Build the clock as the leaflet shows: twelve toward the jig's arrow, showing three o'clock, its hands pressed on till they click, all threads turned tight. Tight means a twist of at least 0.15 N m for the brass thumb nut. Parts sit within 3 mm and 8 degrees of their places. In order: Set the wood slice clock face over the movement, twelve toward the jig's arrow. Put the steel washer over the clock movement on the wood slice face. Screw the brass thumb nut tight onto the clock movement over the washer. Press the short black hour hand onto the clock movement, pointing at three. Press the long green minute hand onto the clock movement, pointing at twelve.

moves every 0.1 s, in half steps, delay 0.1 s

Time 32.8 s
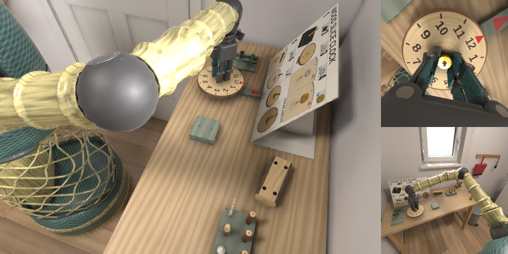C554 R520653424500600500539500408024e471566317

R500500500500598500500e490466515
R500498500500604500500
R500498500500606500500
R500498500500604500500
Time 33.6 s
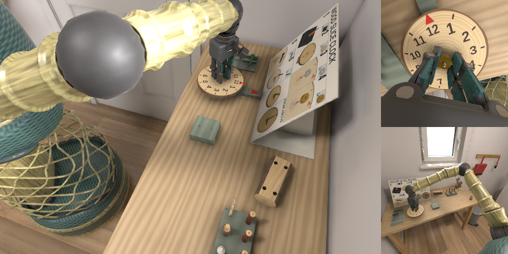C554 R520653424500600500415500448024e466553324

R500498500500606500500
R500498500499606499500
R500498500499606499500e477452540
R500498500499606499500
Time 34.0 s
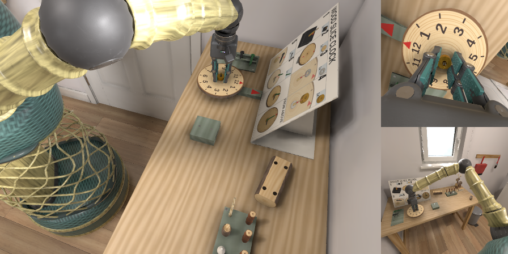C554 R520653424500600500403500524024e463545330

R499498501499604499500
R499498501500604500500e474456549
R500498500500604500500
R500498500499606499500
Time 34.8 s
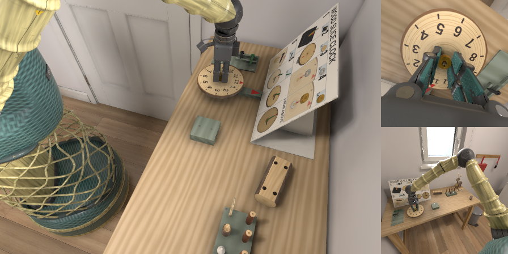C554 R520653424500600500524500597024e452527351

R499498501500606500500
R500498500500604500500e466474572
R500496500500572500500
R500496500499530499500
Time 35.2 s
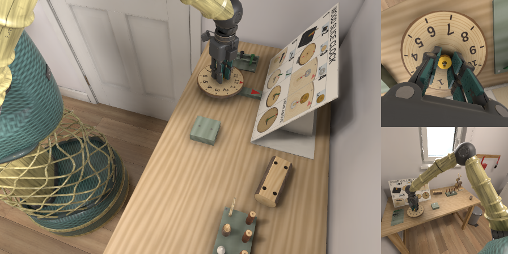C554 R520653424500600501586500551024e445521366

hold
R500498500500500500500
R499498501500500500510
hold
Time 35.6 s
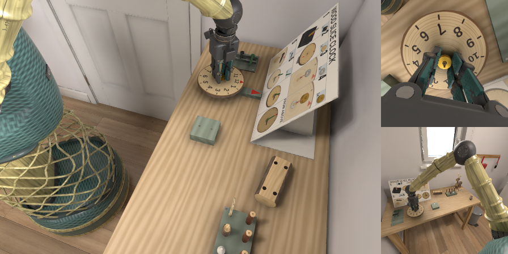C554 R520653423500600500592500539024e443520369

hold
hold
hold
R500500500500468500500
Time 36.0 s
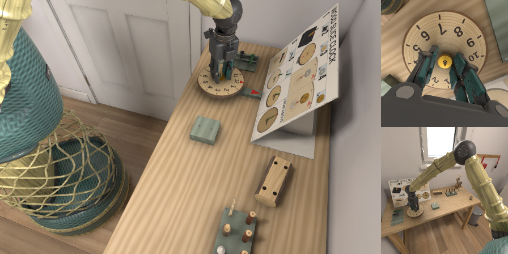C554 R520653424500600500592500539034e443520369

R500500500500426500500
R501502499500402500500e530524436
R501502499499396501500
R499500501500396500500
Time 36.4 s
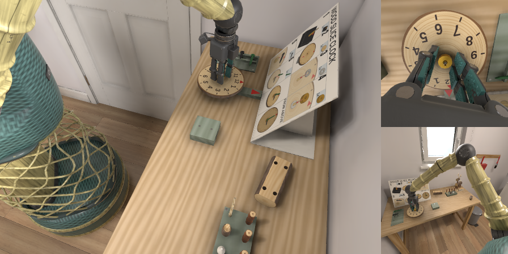C554 R520653424500600500566500576034e447523360

R500500500500396500500e530532436
R499502499500396500500
R499500501500396500500
R499500501500396500500e527542444
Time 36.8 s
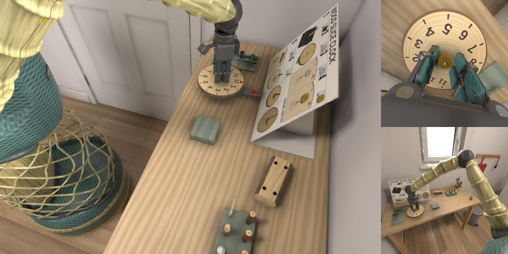C554 R520653424500600500483500599034e454530347

R500500500500396500500
R500502500500396503500e526542454
R500500500500396503500
R500500500500396500500
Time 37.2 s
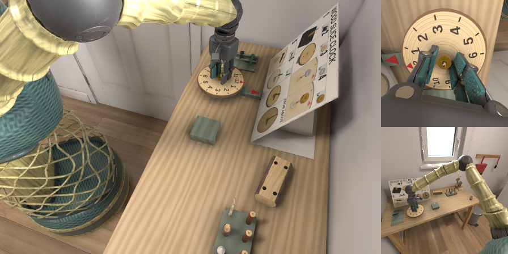C554 R520653424500600500418500558034e460539335

R499500501500396500500
R499500501500394500500
R500502500500396500500e515538472
R500500500500396500500
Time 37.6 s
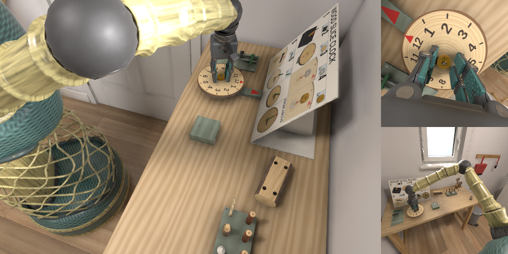C554 R520653424501600500401500483034e465549327

R499500501501394501500
R499500501499394501500
R500502500500396500500
R500500503500394500500
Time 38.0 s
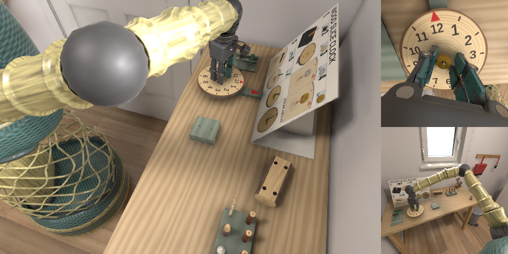C554 R520653423500600500434500425034e468557322

R500498500500394500500e509528486
R499500501500396500500
R499500501500398500500
R499500501499426501500
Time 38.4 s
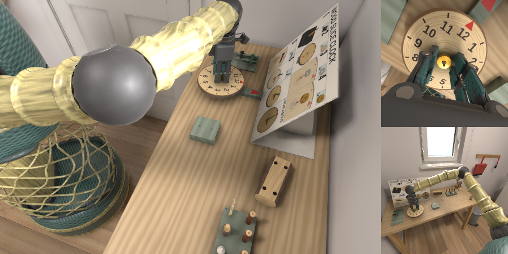C554 R520653424500600501517501401034e470563318

R500500500500468500500
R499500501500494500500
R499498501500500500466
R500500500
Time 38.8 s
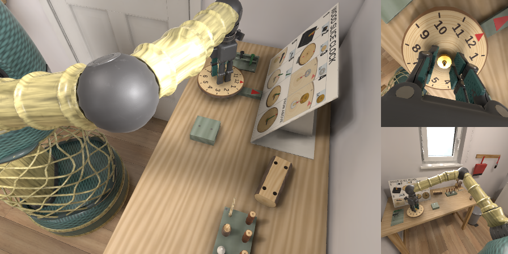C554 R520653424500600500539500408034e471566317

R500500500
hold
R500500500500502500500
R500500500500532500500
R500500500500574500500
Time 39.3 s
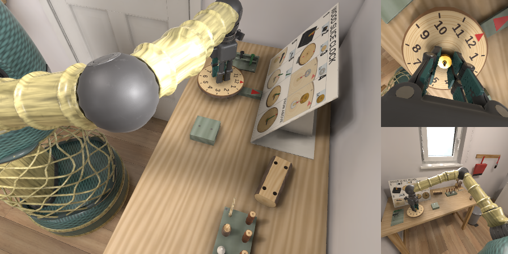C554 R520653424500600500539500408024e471566317

R500500500500598500500
R500500500500604500500
R500500500500584500500
R500500500500556500500e492476512
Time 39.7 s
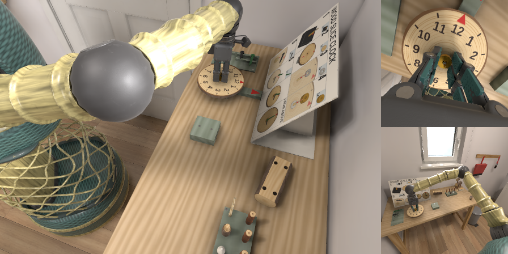C554 R520653424500600501476501403024e469562319

R500500500500538500500
R500500500499534499500
R500500500499536499500
R500500500500536500500
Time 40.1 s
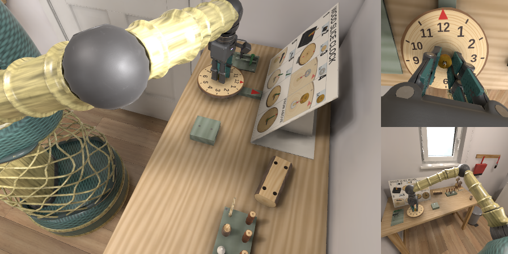C554 R520653424500600500444500417024e468558321

R500500500500554500500
R500500500500582500500
R500500500499600499500
R499500499499606499500
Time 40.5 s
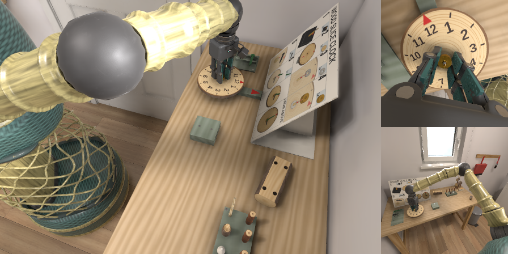C554 R520653424500600501414500448024e467554324

R499500499500606500500e482456531
R500500500500604500500
R500500500499606499500
R500500500499604499500
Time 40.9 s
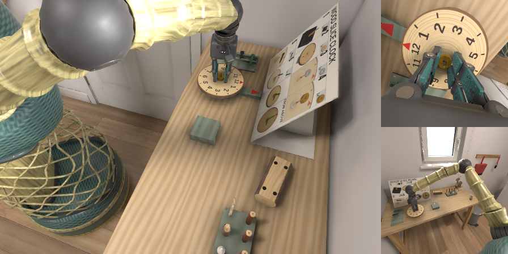C554 R520653424500600501403500524024e463545330

R500498500499604499500e476456544
R500498500499604499500
R499498501499606499500e471454554
R499498501500604500500
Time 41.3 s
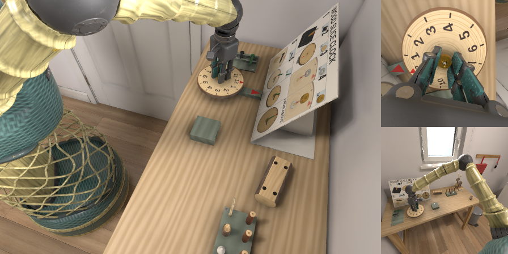C554 R520653424500600501440500580024e458537338

R500498500499604501500e470458561
R500498500499606501500
R500498500499606499500
R500498500499604499500
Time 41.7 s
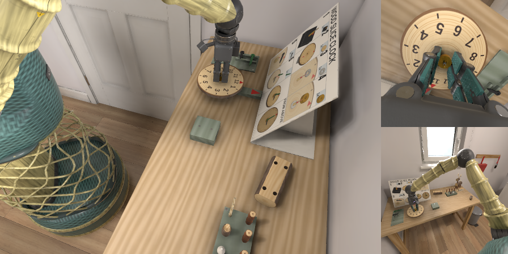C554 R520653424499600500524500597024e452528351

R499498501499604499500e466468572
R499498501500604500500
R499496501500572500500
R500498500500530500500e486492529
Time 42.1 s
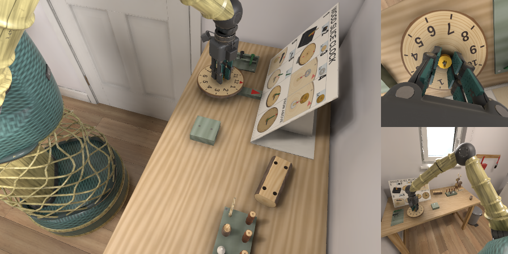C554 R520654424500600501586500551024e446521364

R500498500
hold
hold
R500498500500500500500
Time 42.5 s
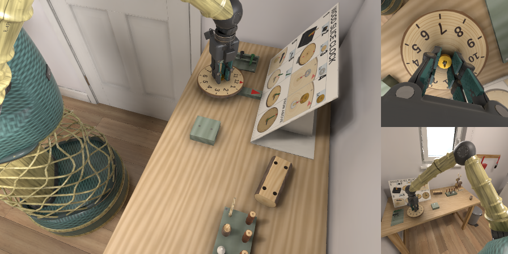C554 R520653424500600500592500539024e444520368

hold
R499496501
hold
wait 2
R500498500500500500510
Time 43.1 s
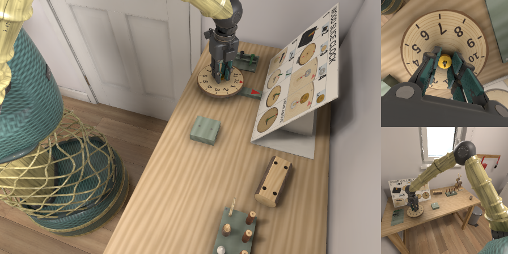C554 R520653424500600500592500539024e444520369

hold
hold
hold
R500500500500488500500
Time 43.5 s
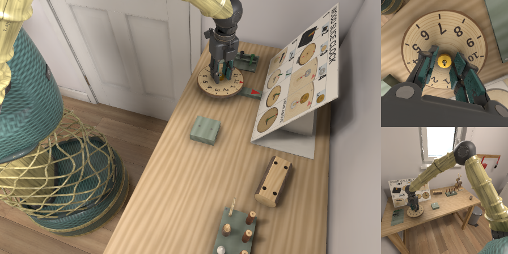C554 R520653424500600500592500539034e444520369

R500500500500448500500
R500500500500412500500
R499502499500398500500
R500502500500396500500e533530433
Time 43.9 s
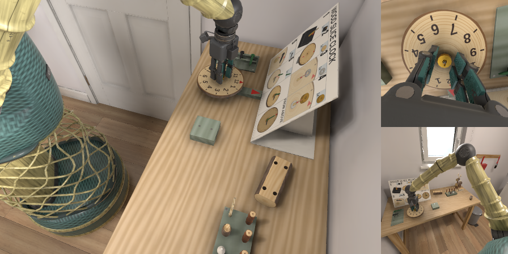C554 R520653424500600500566500575034e447523361

R499500501500396500500
R499500501500396500500
R500500500499396501500e529540443
R500500500499394501500
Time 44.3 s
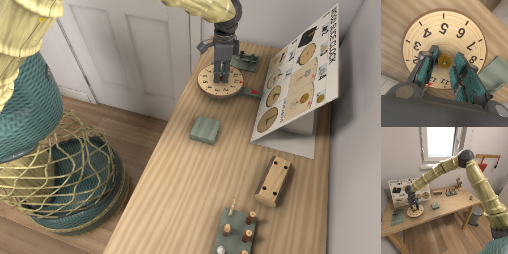C554 R520653424500600500493500600034e454530347

R499500501500394500500e526542449
R500500500501396501500
R500500500501396501500e523542457
R500502500500396500500
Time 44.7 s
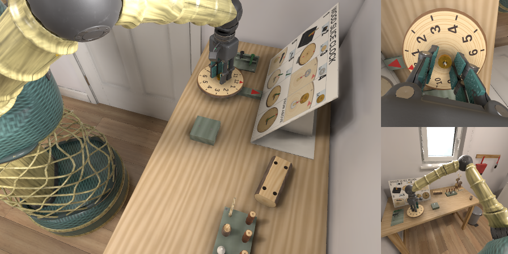C554 R520653424500600500431500572034e460539336

R499500501500396500500
R499500501500396500500
R500500500500394500500
R500500500500394500500e515536475
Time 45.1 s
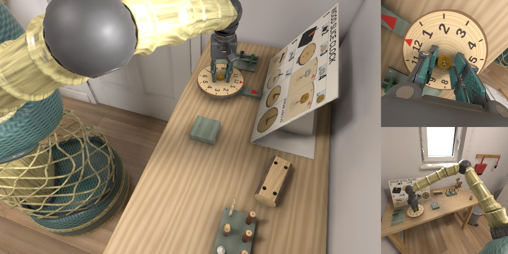C554 R520653424501600500400501493034e464548327

R499500501499396501500
R499500501499396501500
R500502500501396501500
R500500500501396501500
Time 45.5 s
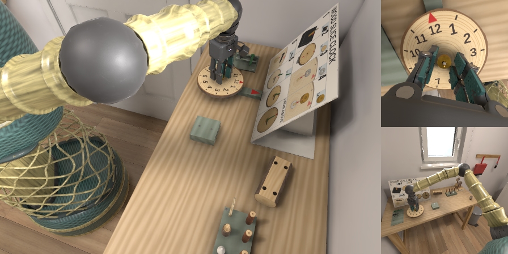C554 R520653424500600500434500425034e467556322

R499500501500394500500
R500500503500394500500
R500500500500396500500
R500500500500408500500
